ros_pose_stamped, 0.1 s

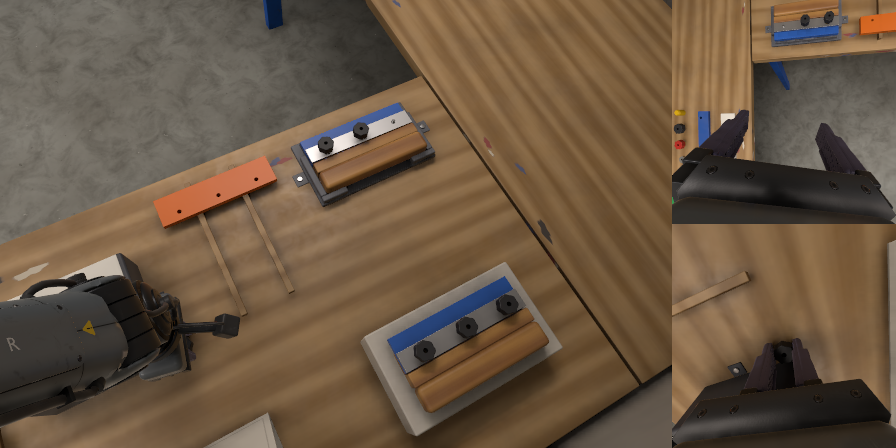R 89 -512 882, 0 0 -100, -18 -98 0, 26. L 529 -16 1107, 13 -39 -91, -96 18 -21, 94. Base. Camera 225 -660 1552, 21 30 -93, 89 -46 5
right_pose: {position: {x: 0.0887, y: -0.5124, z: 0.8823}, orientation: {x: 0.996, y: -0.092, z: -0.002, w: 0.000}}
right_gripper: {position: 0.0257}
left_pose: {position: {x: 0.5293, y: -0.0162, z: 1.1073}, orientation: {x: 0.608, y: -0.765, z: 0.198, w: 0.075}}
left_gripper: {position: 0.0940}
base: {forward: 0.0000, left: 0.0000, turn_left: 0.000}

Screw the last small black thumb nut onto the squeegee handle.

right_pose: {position: {x: 0.0914, y: -0.5122, z: 0.9157}, orientation: {x: 0.996, y: -0.088, z: -0.001, w: 0.001}}
right_gripper: {position: 0.0002}
left_pose: {position: {x: 0.5293, y: -0.0164, z: 1.1073}, orientation: {x: 0.608, y: -0.765, z: 0.198, w: 0.075}}
base: {forward: 0.0002, left: 0.0001, turn_left: 0.000}
